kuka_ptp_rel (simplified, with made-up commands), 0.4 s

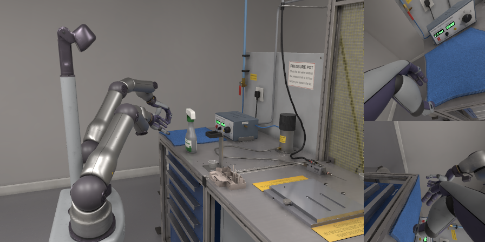R joints -64 71 68 -116 22 56, 423 488 985, 80 11 -59, -4 99 13, 61, tips 17 13 137, 26 90 138, 5 91 138, -15 92 134. L joints 43 28 58 7 44 -34, 460 720 977, 6 3 -100, -94 -33 -6, 52, tips 17 -17 137, 26 -85 138, 6 -86 138, -15 -87 134. Camera 70 -1231 1443, 25 94 -23, 97 -25 -1

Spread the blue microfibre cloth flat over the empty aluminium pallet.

R: PTP_REL {A1 0.30, A2 2.46, A3 -3.10, A4 -2.89, A5 0.45, A6 1.17}
R: GRIP(61.7)
L: PTP_REL {A1 0.09, A2 1.44, A3 -1.55, A4 0.08, A5 0.13, A6 -0.10}
L: GRIP(52.1)
